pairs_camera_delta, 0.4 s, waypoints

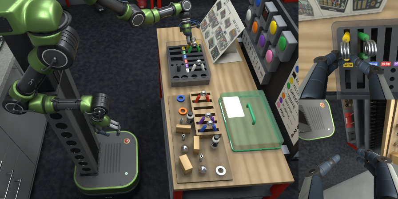R -183 167 1319, 40 58 71, 92 -25 -32, 40, tips 0 -29 145, 12 28 146, -12 28 146. L 264 -373 1735, 27 59 76, -8 80 -59, 6, tips 0 11 144, 12 -12 146, -12 -13 146. Base. Camera 2077, -6 -63 -78

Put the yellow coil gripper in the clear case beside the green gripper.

R: position x=+0 y=+0 z=+0 grip=+1 thumb thumb_x=+0 thumb_y=+0 thumb_z=+0 index index_x=+0 index_y=+0 index_z=+0 middle middle_x=+0 middle_y=+0 middle_z=+0 | L: position x=+0 y=+2 z=+2 rotation rx=+0.0 ry=+0.1 rz=+0.0 grip=-6 thumb thumb_x=+0 thumb_y=-8 thumb_z=-3 index index_x=+0 index_y=+9 index_z=-4 middle middle_x=+0 middle_y=+9 middle_z=-4 | base forward=+0 left=+0 turn_left=+0.0
